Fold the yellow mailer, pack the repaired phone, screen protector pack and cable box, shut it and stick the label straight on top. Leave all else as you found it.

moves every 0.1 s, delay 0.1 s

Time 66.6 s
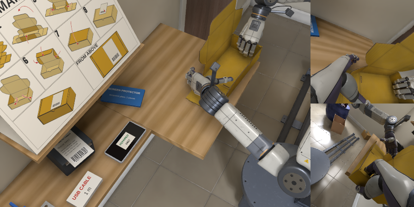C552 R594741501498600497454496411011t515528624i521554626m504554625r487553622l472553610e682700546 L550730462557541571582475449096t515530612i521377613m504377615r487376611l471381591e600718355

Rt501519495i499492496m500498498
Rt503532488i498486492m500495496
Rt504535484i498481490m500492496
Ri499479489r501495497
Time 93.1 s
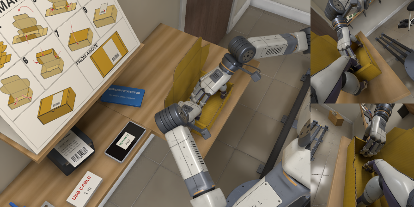C552 R548742438497600499415497447096t516490622i521603625m504603626r487604621l473601604e643709485 L529740411506599510449512415013t515464622i521437624m504436624r488436621l473435609e544713316

L498496499510500493500t504472486i499517494m501509497l500504500
L499495500511500493500t503473486m500506498r500501500l500504500
L499495499512500493500i499514495
Rm499500500 L498495499513500493500t504472486i500515495m500507498
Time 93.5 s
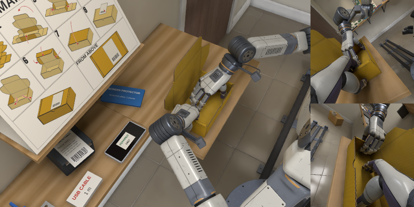C552 R548742438496600499415496447096t516490622i521603625m504603626r487604621l473601604e643709485 L529739410514596522450526417004t515461622i520442623m504441623r488439620l472438610e546714313

L498495499512500493500m500508497r500502500l501504499
L498496499509500495500i499515494
L498496500505499497500t504471486
hold
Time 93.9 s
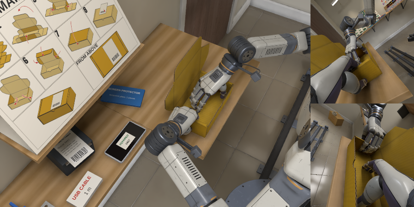C552 R548742438497600499415497447096t515490622i521603625m505604625r487604621l473601604e643709485 L529739410521592533452539422004t515462622i521443624m504442624r488440621l473436610e550715311

Lr500502499l501504499
Rm498498502 L498497500503498499500
L498497500
hold
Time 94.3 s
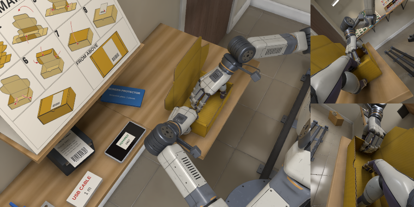C552 R548742438497600499415497447096t515490622i521603625m504604625r487604621l473601604e643709485 L529739410521592534452540422005t515462623i521443624m504442624r488441620l473436609e550715312

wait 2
Ll500503499
L499497501502499499500
L500498502498499502500
Rt503504501m499497502 L501499503492499505500
Rm499497502 L502500504487499508500
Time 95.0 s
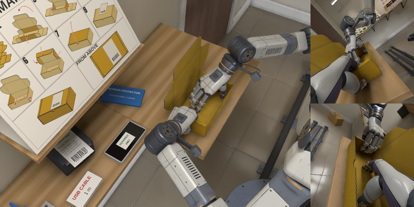C552 R548742438497600499415496447096t515490622i521603625m504604625r487604621l473601604e643709485 L529739410519593531451537421004t515462622i521443624m504442624r488440620l473436609e549715312

L503501505485499509500
L503502505484499510500
R502511501 L503503505484500509500t503475489i499511496
L502503504488500507500t501489496i500505498m500502499l500499500
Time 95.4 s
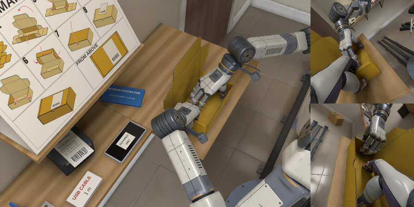C552 R548742438497600499415497447096t515490622i521603625m504603626r487604621l473601604e643709485 L529739411507599512449514415004t515462623i521444624m504443624r488441620l473439608e544713314

Lt500501500i500499500m500499500r500499500
Lt500502500i500496501m500496501r500496500l500496500
Lt500503500i500494501m500494501r500494501l500495500
L500503500t500514500i500484501m500485501r500489501l500488501
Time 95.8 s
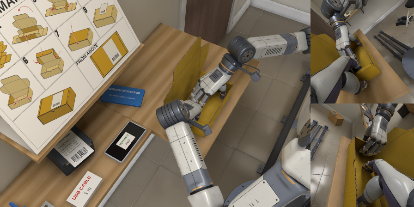C552 R548742438497600499415497447096t515490623i521603625m504604626r487604621l473601604e643709485 L529739411503600505448506415010t515467624i520442624m504441624r488440620l473436608e541712317

Rm500497501 Lt500528500i500477501m500483501r500476502l500480501
Li500479501m500480501r500480501
Rm500497500 Lt500514500
Rt503504501 Lt500502500m500492500l500495499
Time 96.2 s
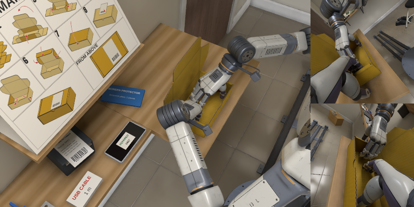C552 R548742438497600499415497447096t515491623i521603625m504604626r487604621l473601604e643709485 L529740411503600505448505415057t515491624i521418626m504421625r488417622l473417610e541712317

hold
hold
L499500500
L499494500
L499485501
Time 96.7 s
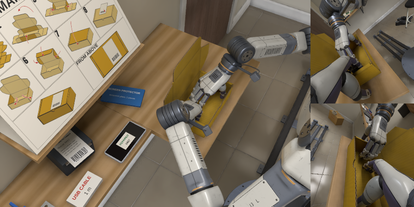C552 R548742438498600499415498447096t515490623i521603625m504604625r487604621l473601604e642709485 L529740411503600504448505415060t515491624i521416626m504416625r488416622l473413609e541712317

L499476501
Rm500497502 L499471501
L499465501
Rm500496502 L499461500
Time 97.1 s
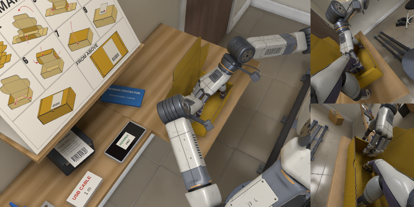C552 R548742438498600499415498447096t515490623i521603625m504604625r487604621l473601604e642709485 L529732411503600505448505415060t515491624i521416626m504416625r488416622l473413609e538711318

L495470494496500502500
L491487487491500505500
L489501483488500507500
L489507484488500506500
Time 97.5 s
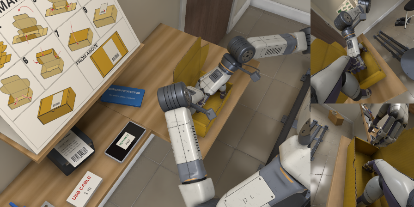C552 R548742438497600499415497447096t516490623i521603625m504604625r487604621l473601604e643709485 L528721408499600500448499414060t515491624i521416626m504416625r488416622l473413609e533707319

L492511489491500504500e498498499
L496514495
L498516498
L498515499
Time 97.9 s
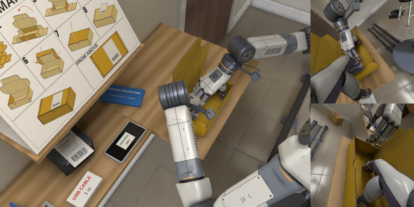C552 R548742438497600499415497447096t516490623i521603625m504604625r487604621l473601604e643709485 L525724403493599488449486415060t515491624i521416626m504416625r488416622l473413609e531705319

L497514498i500499499
hold
Rm500495501 Lm500498502
hold
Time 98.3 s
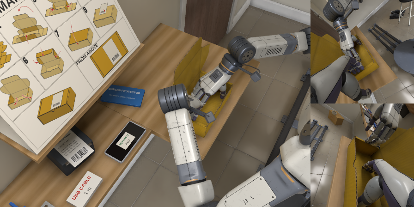C552 R548742438497600499415497447096t515491623i521603625m504604626r487604621l473601604e642709484 L525725403494599490448489415059t515491624i521417625m504417624r488416622l473413609e532706317

Li501498501m500497503
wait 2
Rm501494500 Lm500497503
Li500497500m500496503
Li500497501m500496504
Lm499496504
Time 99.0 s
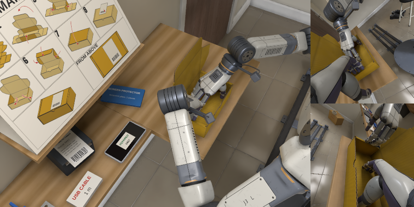C552 R548742438498600500415498447096t515491623i521603625m504604625r487604621l473601604e642709484 L525725403494599491448489415059t515491624i521417625m505417624r488416622l473413609e532706317

hold
Rm501494502 Lm499495503
Lm499495503
Rm501493502
Li500496499
Lm499494503
hold
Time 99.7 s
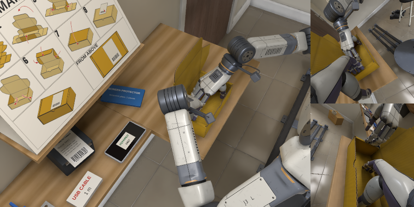C552 R548742438497600500415497447096t515491623i521603625m504604625r487604621l473601604e642709484 L525725403494599491448489415060t515491624i521416626m504417625r488416622l473413609e532706317

Li500499500m499494504
Li500502500m499493504
Li500503500
Rm501492502
hold
Lm499492503
hold
Lm498491503
hold
Rm500492501
Lm499490504
L497513499496499501500
hold
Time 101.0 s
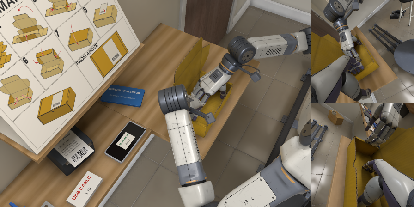C552 R548742438497600499415497447096t515491623i521603625m504604625r487604621l473601604e642709484 L525725403494599491448489415060t515491624i521416625m504417625r488416622l473413609e532706317

Rm501492501
L497513498
Lm498489503
hold
Lm498489503
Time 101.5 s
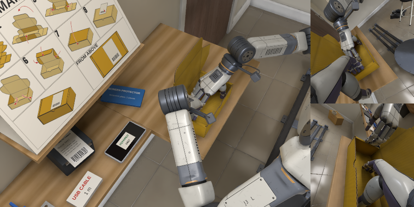C552 R548742438497600499415497447096t515491623i521603625m504604625r487604621l473601604e642709484 L525725403493599492449489415060t515491624i521416625m504416625r488416622l473413609e532706317

Lm498489503
hold
L497510499
Rm501491501 L496501500496500500500
L494492499498500499500
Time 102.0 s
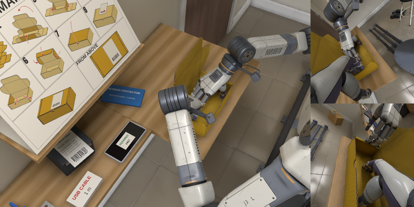C552 R548742438497600499415497447096t515491623i521603625m504604625r487604621l473601604e642709484 L525725403493599491449489415061t515491624i521415625m504415625r488416622l473413609e532706317

L489488494503501496500
L484487488510502493500m500502499
L481490482514503490500m502508498
Rm500492501 L479494480516504489500m502509497
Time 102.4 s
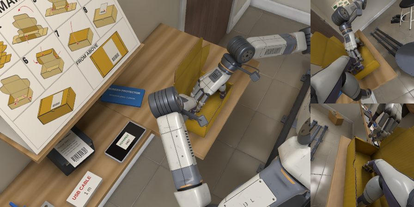C552 R548742438497600499415497447096t516490623i521603625m505603625r487604621l473601604e642709484 L521721400500600499447499415064t515491624i521416625m502408627r488416622l473413609e531704314

L477496482516503489500
Rm500493501 L475498485516503489500m500503499
L473498490516503489500
L470500496515503489500
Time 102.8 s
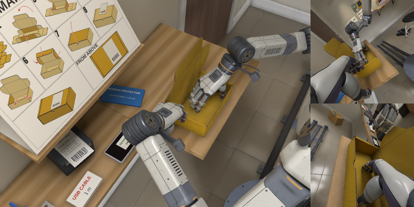C552 R548742438497600499415497447096t516490623i521603625m504603625r487604621l473601604e642709485 L513719394515597520445525421060t515491624i521416625m504415625r488416622l473413609e535703306

L464501506515503489500
L459502516515503489500
Rm500493502 L460503526515502489500
L470504533512501491500
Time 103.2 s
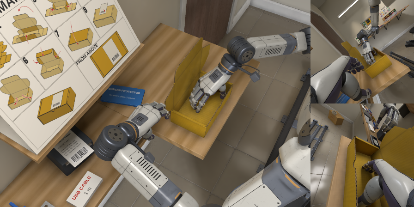C552 R548742438497600499415497447096t516490623i521603625m504603625r487604621l473601604e642709484 L499718397530587539447549431060t515491624i521416625m504416625r488416622l473413609e532704314

L492504534507500494500
L514502528503498498500
L528502509500494500500
L532501492500490501500
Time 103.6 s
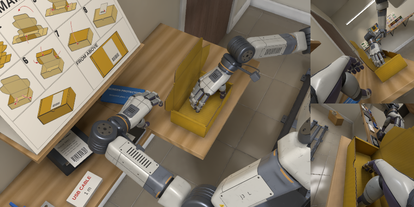C552 R548742438497600499415497447096t516490623i521603625m504603625r487604621l473601604e643709485 L499719409536581547452559435060t515491624i521416625m504416625r488416622l473413609e529705326

L533501486500485500500
Rm499494501 L533502491500482500500
L532502499500481500500
L531501506500481500500
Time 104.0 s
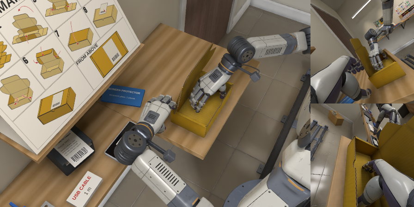C552 R548742438497600499415497447096t516490623i521603625m504603625r487604621l473601604e643709485 L510719405525581553465558426058t515491624i520419625m504416625r488416622l473413609e543712313

L528500513500481499500i501495500
L522499513501482499500i501494501
L512499499501489500500i502493501
Rm500495502 L504500483i501494500
